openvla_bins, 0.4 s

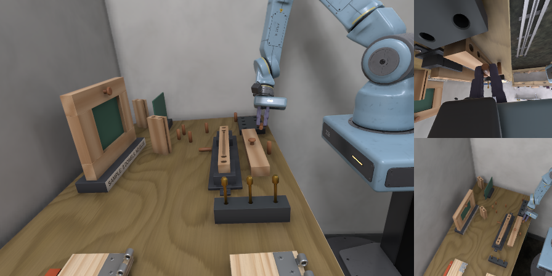R 179 -53 812, -14 98 -15, 96 11 -24, 11. Base. Camera 328, -9 -92 -37

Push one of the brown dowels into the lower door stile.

93 127 95 167 71 155 0 128 128 128
